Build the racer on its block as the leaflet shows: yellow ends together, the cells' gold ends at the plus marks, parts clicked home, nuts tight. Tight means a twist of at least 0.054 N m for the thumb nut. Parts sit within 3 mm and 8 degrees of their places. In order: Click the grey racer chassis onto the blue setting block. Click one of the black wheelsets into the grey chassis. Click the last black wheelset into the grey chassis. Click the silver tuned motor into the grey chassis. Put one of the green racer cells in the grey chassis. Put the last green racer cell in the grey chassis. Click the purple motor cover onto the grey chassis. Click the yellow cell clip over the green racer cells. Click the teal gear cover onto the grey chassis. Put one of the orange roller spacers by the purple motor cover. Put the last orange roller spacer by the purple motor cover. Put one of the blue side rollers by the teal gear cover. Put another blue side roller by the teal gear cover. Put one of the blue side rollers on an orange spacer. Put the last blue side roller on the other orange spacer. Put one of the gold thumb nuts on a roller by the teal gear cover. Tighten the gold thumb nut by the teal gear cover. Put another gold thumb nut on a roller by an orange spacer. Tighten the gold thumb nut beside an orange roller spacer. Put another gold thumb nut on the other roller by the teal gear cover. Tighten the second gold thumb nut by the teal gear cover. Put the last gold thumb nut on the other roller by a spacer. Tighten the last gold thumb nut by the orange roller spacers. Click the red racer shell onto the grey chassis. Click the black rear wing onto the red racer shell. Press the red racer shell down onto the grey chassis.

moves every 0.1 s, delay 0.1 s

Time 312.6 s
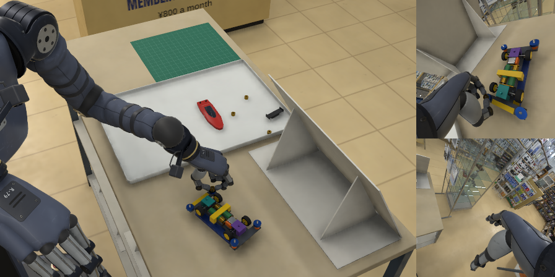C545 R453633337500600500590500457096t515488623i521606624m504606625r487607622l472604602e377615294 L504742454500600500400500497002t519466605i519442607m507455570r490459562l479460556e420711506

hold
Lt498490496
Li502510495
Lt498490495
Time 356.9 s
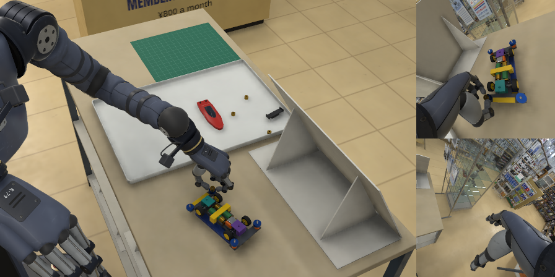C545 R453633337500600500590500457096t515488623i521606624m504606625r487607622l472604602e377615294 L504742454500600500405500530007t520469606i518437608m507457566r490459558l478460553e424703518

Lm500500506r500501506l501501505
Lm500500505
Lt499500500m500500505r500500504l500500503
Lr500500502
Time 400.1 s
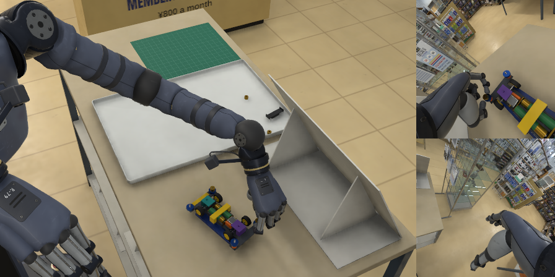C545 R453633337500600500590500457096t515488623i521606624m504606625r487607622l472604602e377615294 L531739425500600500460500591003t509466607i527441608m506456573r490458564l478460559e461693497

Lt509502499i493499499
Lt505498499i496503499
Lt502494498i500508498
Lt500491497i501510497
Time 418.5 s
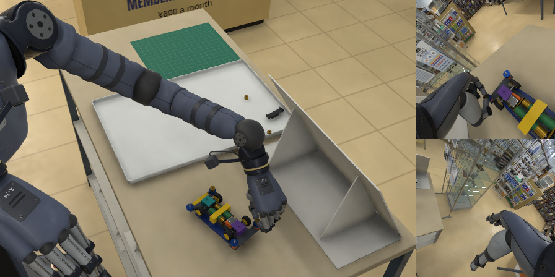C545 R453633337500600500590500457096t515488623i521606624m504606625r487607622l472604602e377614294 L531739425500600500460500591001t516465607i519442608m506456573r490458564l478460559e461693497

Lt499491497
Lt499491497i502509496
Lt500491497i500509496
Lt501491497
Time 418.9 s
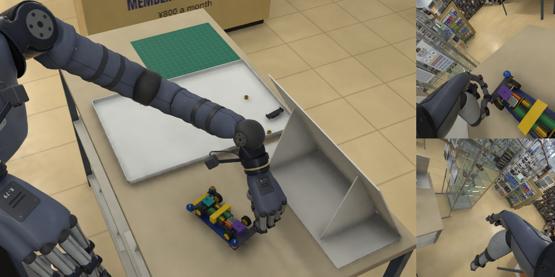C545 R453633337500600500590500457096t515488623i521606624m504606625r487607622l472604602e377615294 L531739425500600500459500591000t511463607i524444608m506456573r490458564l478460559e461693497

Lt497501500i503500499
Lt496503500i504498499
Li503497499
Lt502503500i499496500
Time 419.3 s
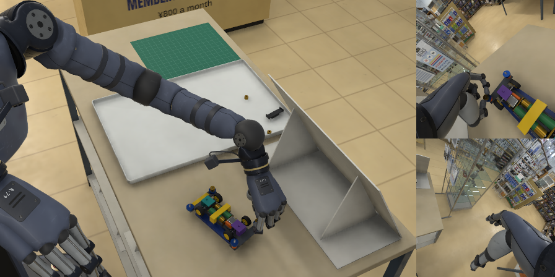C545 R453633337500600500590500457096t515488623i521606624m504606625r487607622l472604602e377615294 L531739425500600500460500591001t507465607i528443607m506456573r490458564l478460559e461693497

Lt507503499i494495500
Lt511503499i491496500
Li493499500
Lt505498499i496503499
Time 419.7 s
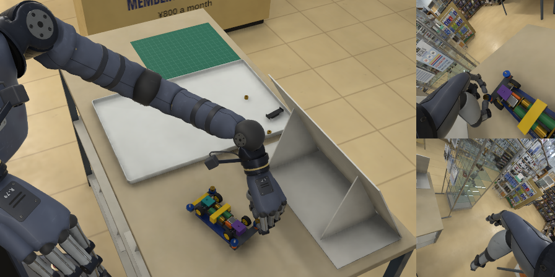C545 R453633337500600500590500457096t515488623i521606624m504606625r487607622l472604602e377615294 L531739425500600500460500591006t517468606i520438607m506456573r490458564l478460559e461693497

Lt502494499i500508498
Lt501491498i501510497
Lt498492498i501509497
hold
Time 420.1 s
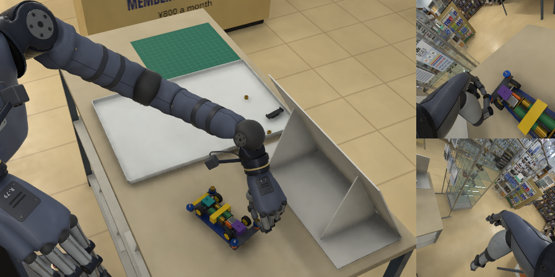C545 R453633337500600500590500457096t515488623i521606624m504606625r487607622l472604602e377614294 L531739425500600500460500591001t519466606i519442607m506456573r490458564l478460559e461693497

Li502508496
Lt498492497
Li503508496
Lt497491497
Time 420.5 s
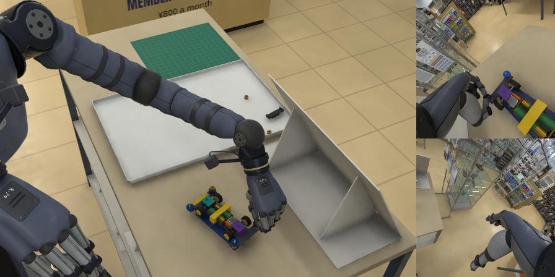C545 R453633337500600500590500457096t515488623i521606624m504606625r487607622l472604602e377614294 L531739425500600500459500591001t517465607i519443608m506456573r490458564l478460559e461693497

Li502509496
Lt498491497
Lt499491497i500509496
Lt495499500i502502499
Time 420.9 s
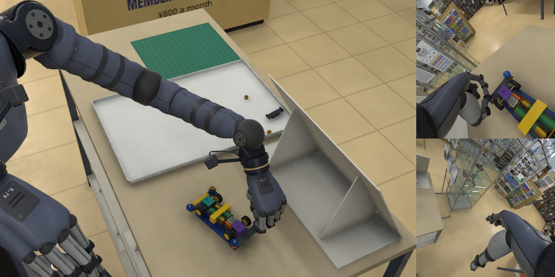C545 R453633337500600500590500457096t515488623i521606624m504606625r487607622l472604602e377615294 L531739425500600500459500591000t514464607i525444608m506456573r490458564l478460559e461693497

Lt493501499i503499499
Lt494502500i503496500
Lt499503500i500496500
Lt505503500i496495500
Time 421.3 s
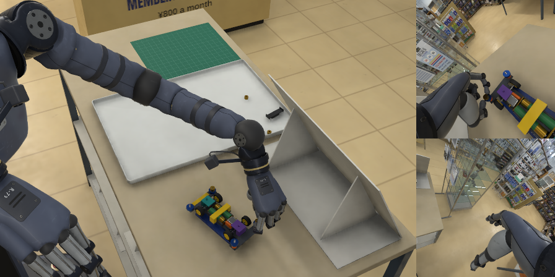C545 R453633337500600500590500457096t515488623i521606624m504606625r487607622l472604602e377615294 L531739425500600500459500591001t508466607i528442608m506456573r490458564l478460559e461693497

Lt510503500i492496500
Lt510502500i491497500
L500499500t506500499i494501499
Lt502496498i498506498
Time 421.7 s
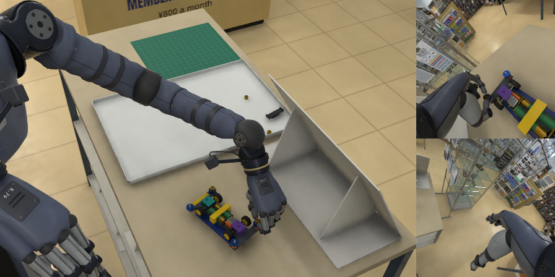C545 R453633337500600500590500457096t515488623i521606624m504606625r487607622l472604602e377615294 L531739425500600500460500591006t518468607i519438607m506456573r490458564l478460559e461693497

Lt501492497i501510497
Lt499491498i502510497
hold
Lt498493498
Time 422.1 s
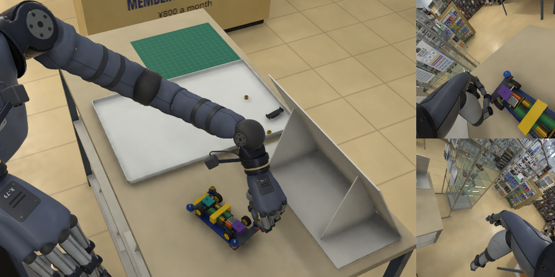C545 R453633337500600500590500457096t515488623i521606624m504606625r487607622l472604602e377614294 L531739425500600500459500591001t518465606i519442607m506456572r490458564l478460559e461693497

Lt498493497i502508496
Lt497492497
Li502509496
Lt497491497
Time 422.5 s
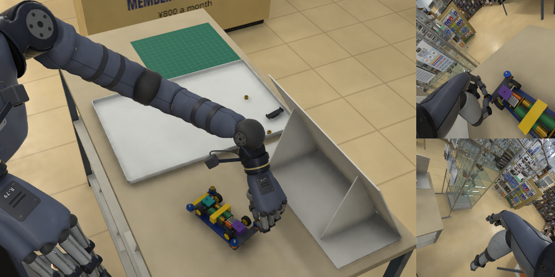C545 R453633337500600500590500457096t515488623i521606624m504606625r487607622l472604602e377615294 L531739425500600500459500591000t516464607i521443608m506456573r490458564l478460559e461692497

Li501509496
hold
Lt495499499i502502499
Lt494500499i503500499
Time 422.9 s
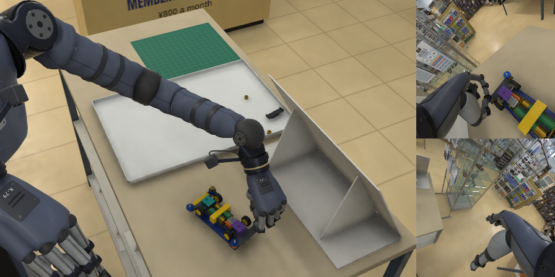C545 R453633337500600500590500457096t515488623i521606624m504606625r487607622l472604602e377615294 L531738425500600500459500591000t514464607i525444608m506456573r490458564l478460559e461693497

Lt493502499i503497499
Lt497502500
Lt503503500i498495500
Lt508503500i493496500
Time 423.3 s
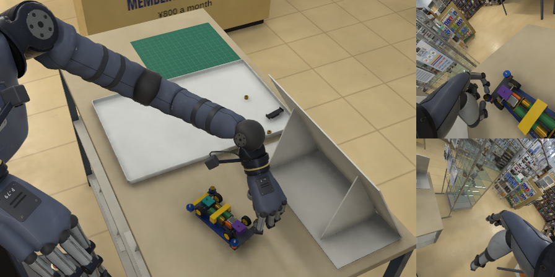C545 R453633337500600500590500457096t515488623i521606624m504606625r487607622l472604602e377615294 L531739425500600500460500591002t509466606i528441607m506456573r490458564l478460559e461693497

Lt510503500i490497500
L500499500t508501500i493499500
Lt504497499i497504499
Lt501493498i500508498
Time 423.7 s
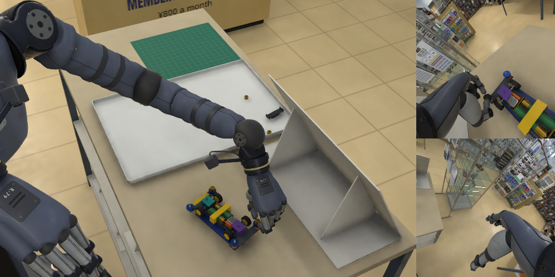C545 R453633337500600500590500457096t515488623i521606624m504606625r487607622l472604602e377615294 L531739425500600500460500591005t519468606i518439607m506456573r490458564l478460559e461693497

Lt500491497i501511497
Lt498493498i501508498
hold
Li502508496
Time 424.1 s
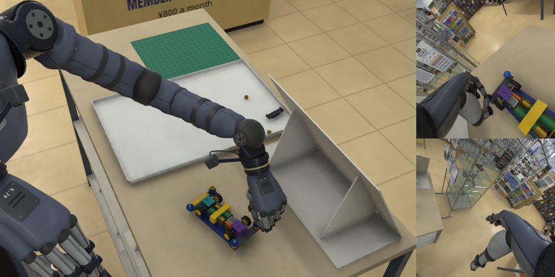C545 R453633337500600500590500457096t515488623i521606624m504606625r487607622l472604602e377614294 L531738425500600500459500591001t518465606i519442608m506456572r490458564l478460559e461692497

Lt499493497
Lt498493497
hold
Li502508496
Lt498492497
hold
Lt497501500i501499499
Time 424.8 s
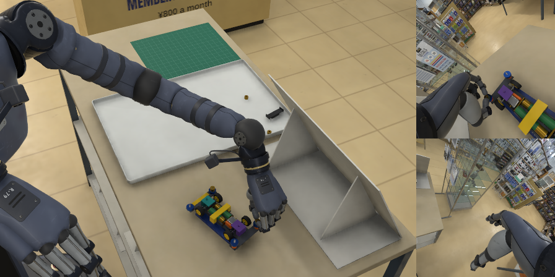C545 R453633337500600500590500457096t515488623i521606624m504606625r487607622l472604602e377615294 L531738425500600500459500591000t517465606i522443608m506456573r490458564l478460559e461692497

Lt497503499i502496499
Lt497503500
Lt500503500i500496500
Lt503502500i497498500
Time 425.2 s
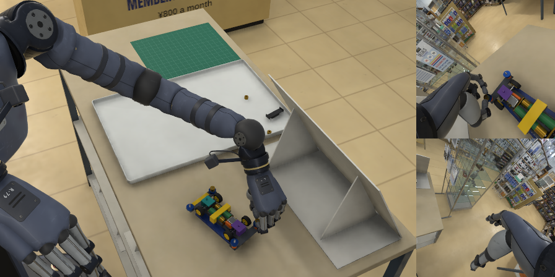C545 R453633337500600500590500457096t515488623i521606624m504606625r487607622l472604602e377615294 L531739425500600500459500591003t514467606i524440607m506456573r490458564l478460559e461693497

Lt505501500i495499500
Lt505501500
Lt503498500i498503500
Lt501495499i500507499
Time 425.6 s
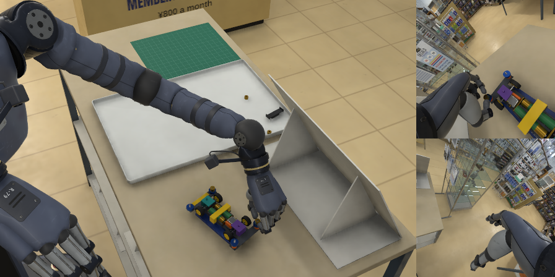C545 R453633337500600500590500457096t515488623i521606624m504606625r487607622l472604602e377615294 L531739425500600500460500591006t519469606i519438607m506456573r490458564l478460559e461693497

Lt500491498i501510498
Lt498492498i501509497
hold
hold
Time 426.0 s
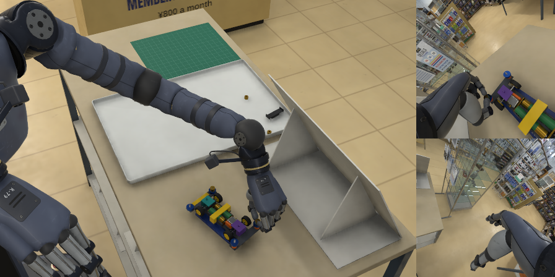C545 R453633337500600500590500457096t515488623i521606624m504606625r487607622l472604602e377614294 L531739425500600500460500591001t518465607i518442608m506456573r490458564l478460559e461692497

Lt499493497
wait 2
Li502508496
Lt498493497
hold
Lt499502500i501500499
Lt499503500i501497499
Lt499504500i501496499
L500500500t500503500
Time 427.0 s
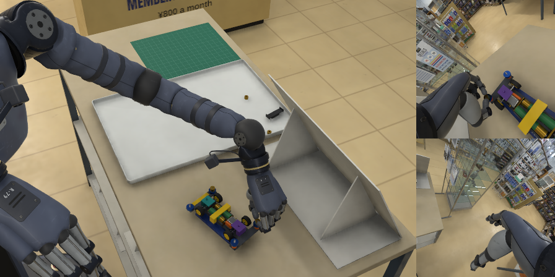C545 R453633337500600500590500457096t515488623i521606624m504606625r487607622l472604602e377615294 L531739425500600500460500591004t516467606i520440607m506456573r490458564l478460559e461693497

Lt501502500i499498500
Lt503501500i498499500
Li498499500
Lt502499500i499501500
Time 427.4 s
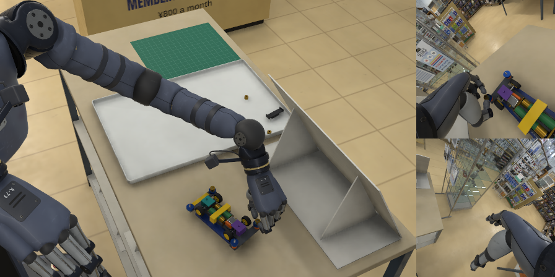C545 R453633337500600500590500457096t515488623i521606624m504606625r487607622l472604602e377615294 L531739425500600500460500591007t519469606i519438607m506456573r490458564l478460559e461692497

Lt500496499i500505499
Lt500492498i501510498
Lt500491497i501510497
Lt498493498i501508497
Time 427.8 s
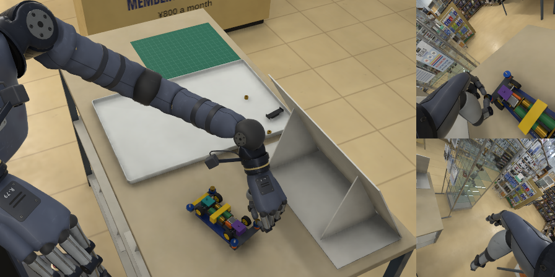C545 R453633337500600500590500457096t515488623i521606624m504606625r487607622l472604602e377614294 L531738425500600500460500591001t519466606i518442607m506456572r490458564l478460559e461692497

Lt499493497
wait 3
Lt499493497
Li502508496
hold
hold
Lt500502500i500499499
Lt500503500i500496499
Lt500504500
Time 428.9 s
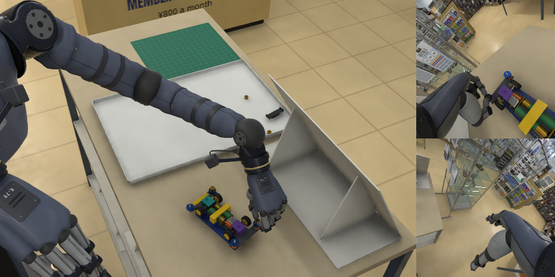C545 R453633337500600500590500457096t515488623i521606624m504606625r487607622l472604602e377615294 L531738425500600500459500591002t518466606i519441607m506456573r490458564l478460559e461692497

hold
Lt501502500i499498500
hold
Lt502500500i499500500
Lt501497500i500504500
Lt500494499i501508499
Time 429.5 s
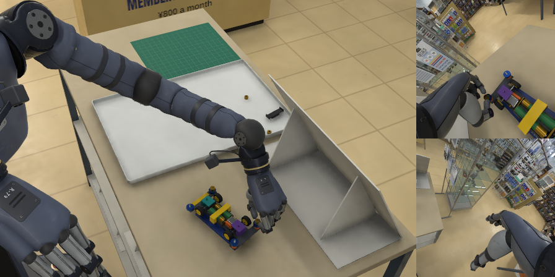C545 R453633337500600500590500457096t515488623i521606624m504606625r487607622l472604602e377615294 L531739425500600500460500591007t519469606i518438607m506456573r490458564l478460559e461692497

Lt500491497i502511497
Lt498492498
hold
hold
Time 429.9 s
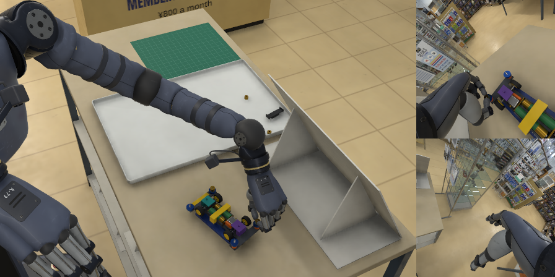C545 R453633337500600500590500457096t515488623i521606624m504606625r487607622l472604602e377614294 L531738425500600500460500591001t519465606i519442608m506456573r490458564l478460559e462692497

hold
Lt499494497
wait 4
Lt500494497i500507496
Lt500499499i499502498
Lt500503500i499497499
Lt500504500i500495499
Li500496500
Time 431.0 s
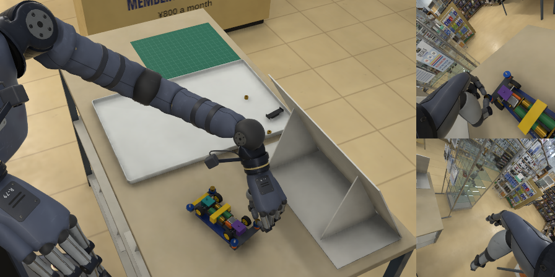C545 R453633337500600500590500457096t515488623i521606624m504606625r487607622l472604602e377615294 L531739425500600500460500591004t518467606i518440607m506456573r490458564l478460559e461692497

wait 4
Lt499501500i499498500m500500502r500501501l500501501
Lr500502502
Li499500500r500501501
L500501500r500501501l501500500
L500502501t500496500i500504500l501500500
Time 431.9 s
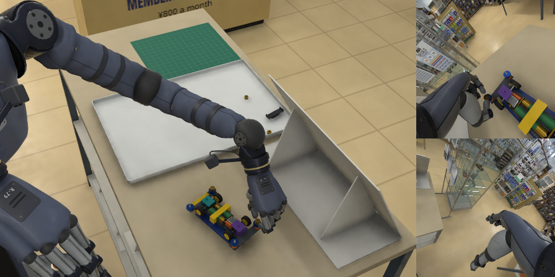C545 R453633337500600500590500457096t515488623i521606624m504606625r487607622l472604602e377615294 L531739425500600500460500591008t517469606i518437607m506456574r490460566l478461559e461693497

Li501505500
Lt501496500
Li501505500
Li499500500
Lt500498498i500505498m500500499r500499499l500500499
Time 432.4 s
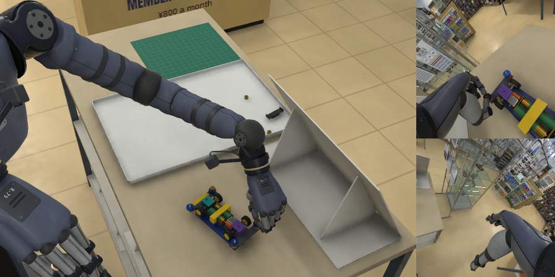C545 R453633337500600500590500457096t515488623i521606624m504606625r487607622l472604602e377615294 L531739426500600500460500591002t518466606i518441608m506456574r490460566l479461559e461693497

Lt501492495i502510494m500500497r500500497l500500497
Lt502487492i503514491
Lm500500497r500500497
L499500500t502486493i503515491m500500497r500500497l501499498
L499500500499501500500m500500497r500500497l501499498
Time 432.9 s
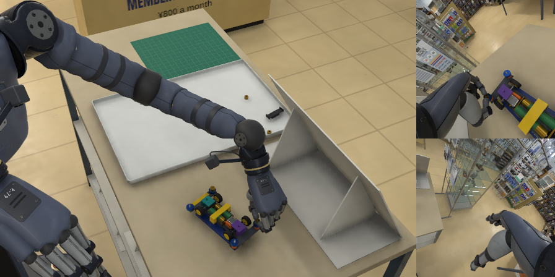C545 R453633337500600500590500457096t515488623i521606624m504606625r487607622l472604602e377615294 L531739426500600500460500591000t518464605i519442608m506456571r490460563l479461557e461693497

L499500500499505500500t501487493m500500497r500500497l501499498
L499500500500510500500m500500497r500500497l500500498
L499501500501516500500
L499501499500520500500m500500497r500499498l500500498
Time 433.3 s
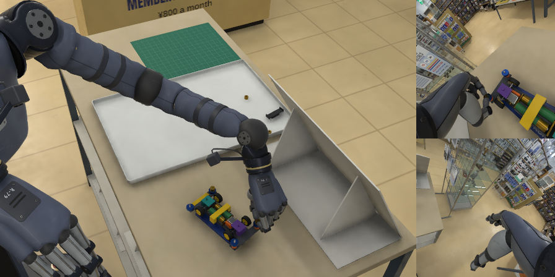C545 R453633337500600500590500457096t515488623i521606624m504606625r487607622l472604602e377615294 L531739425500600500473500596000t519464605i518442608m507456567r491460559l479460553e463691496

L499500499500518500500
L499500499500514501500
Lm500499498r499499499l500499499
L498500500500503500500
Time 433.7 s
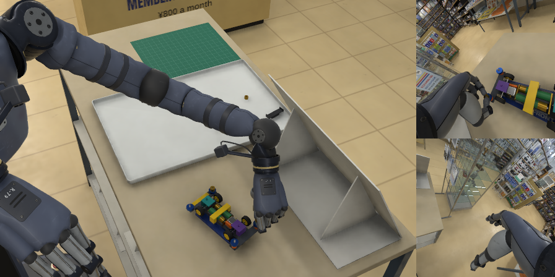C545 R453633337500600500590500457096t515488623i521606624m504606625r487607622l472604602e377615294 L531739425499600500492500600000t519464605i518442608m507456564r490459557l479459552e467689492

hold
Li503515490r500499499l500499499
L499499500
hold
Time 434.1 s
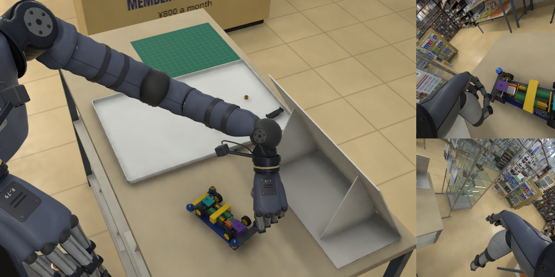C545 R453633337500600500590500457096t515488623i521606624m504606625r487607622l472604602e377615294 L531739425500600500493500600001t519464606i519442608m507455563r490458556l478458551e467689492

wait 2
L499500500t499489494i502514491r500499500
Lt499495498i500506497
Lt500501500i500499500r500501500
Lt501502500i501498500r500501500
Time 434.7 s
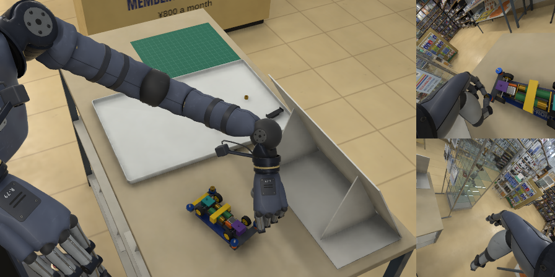C545 R453633337500600500590500457096t515488623i521606624m504606625r487607622l472604602e377614294 L531739425500600500493500600001t519465606i518442608m507455563r490457556l478458551e467689492

Lt501504501i501497500
Li500497500
L500499500t500502500
Lt499500500i499498500m500501505r500502502l500501501
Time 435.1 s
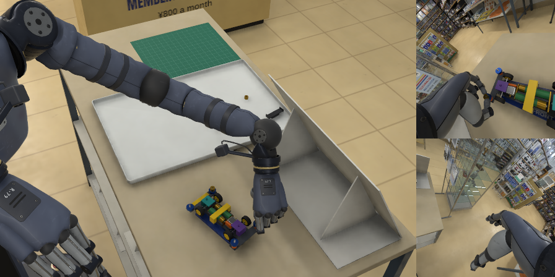C545 R453633337500600500590500457096t515488623i521606624m504606625r487607622l472604602e377615294 L531739425500600500493500600006t520468606i519439608m507455563r490458556l478458551e467689492

Lm500500506r500501506l501502505
Lt498500500m500500506r500501506l500502503
Lm500500506l501502505
Lm500501505r500500502l500501504
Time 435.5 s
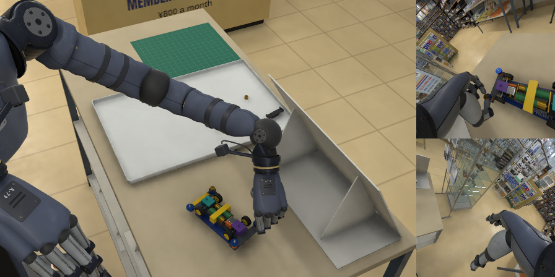C545 R453633337500600500590500457096t515488623i521606624m504606625r487607622l472604602e377615294 L531739425500600500493500600007t518468606i518437608m507456569r490460562l478460554e467689492

Lr500500502
Lr500500502
L500500500500495500500m500500501r500500502l500500502
L499501500500488500500r500500502
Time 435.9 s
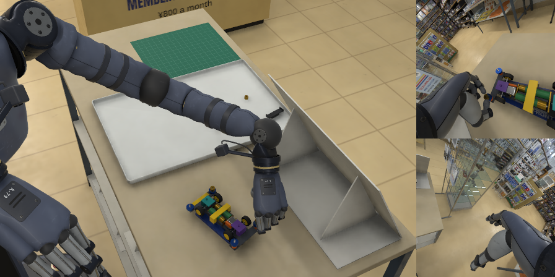C545 R453633337500600500590500457096t515488623i521606624m504606625r487607622l472604602e377615294 L531739425500600500493500600006t517468606i518437608m507457574r490460564l478461558e466689492

L499501501500480500500
L499500502500473500500
L499500501500469500500
L499500501500469500500
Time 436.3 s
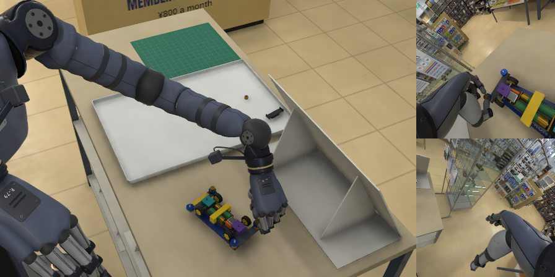C545 R453633337500600500590500457096t515488623i521606624m504606625r487607622l472604602e377615294 L531739426500600500461500592006t517468606i518437608m507457574r490460566l478461560e461693498

L500500501500474499500
L500500500500481499500t500498500i500503499
L500500499500489500500t500495500i500506499
hold
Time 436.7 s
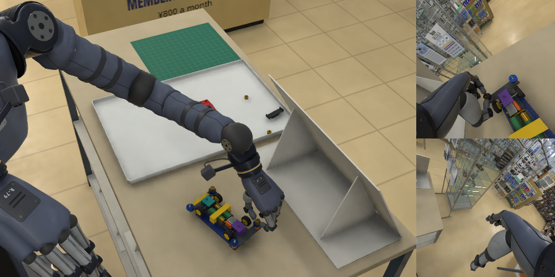C545 R453633337500600500590500457096t515488623i521606624m504606625r487607622l472604602e377615294 L531739426501600500433501575006t517468606i518438608m507457574r490460566l478461560e457696499

Lt500498500i500505500
Lt501498498i501503498l501500499
Lt501492495i502508495m500500497r500500497l501500497
Lt502486492i503513491
Lm500500497r500500497l501500497
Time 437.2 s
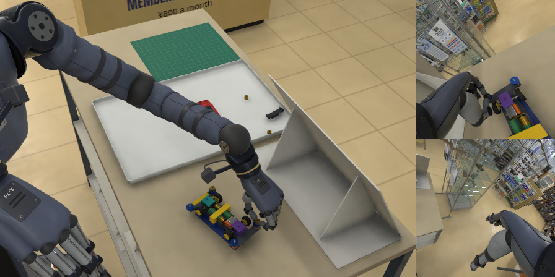C545 R453633337500600500590500457096t515488623i521606624m504606625r487607622l472604602e377615294 L531739426500600500431500572001t518465605i519442607m507456573r490460564l479461558e457696499

Lt502486493i503514492m500500497r500500497l501500497
L500500500500505500500m500500497
L500500500500512500500m500500497r500500497l500500498
L500500500500520500500t502486492m500500497r500500497l500500498
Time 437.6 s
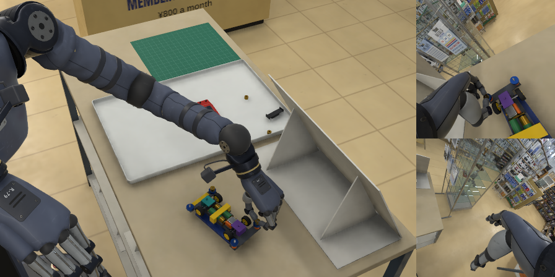C545 R453633337500600500590500457096t515488623i521606624m504606625r487607622l472604602e377614294 L531739426500600500435501576000t518465606i518442608m507456569r491460561l480461555e458695499

L499501499500527500500
L499501499500531500500i503515491m500500497r499499498l500499498
L498501499500531501500
L497501499500526501500
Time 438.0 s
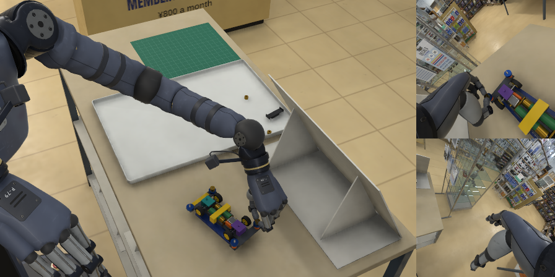C545 R453633337500600500590500457096t515488623i521606624m504606625r487607622l472604602e377615294 L531739426501600499464501593000t520464606i518442608m507456566r491460558l479460553e462691498

L497500499500520500500t499487493i503515490m500499498r500499499l500499499
L497500500501512500500
hold
L498501500r500499499l500499499
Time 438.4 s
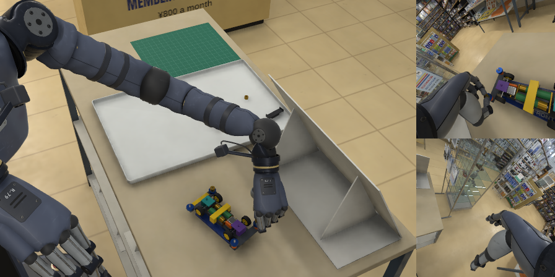C545 R453633337500600500590500457096t515488623i521606624m504606625r487607622l472604602e377615294 L531739425500600500493500600000t520464606i518442608m507455563r490459557l478459551e467688493

hold
L499499500500500500500
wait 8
Lt499493496i502509494
Lt500499500i500501500
Lt500501500i500499500
Lt500503501i499497500
Lt500504500i500496500
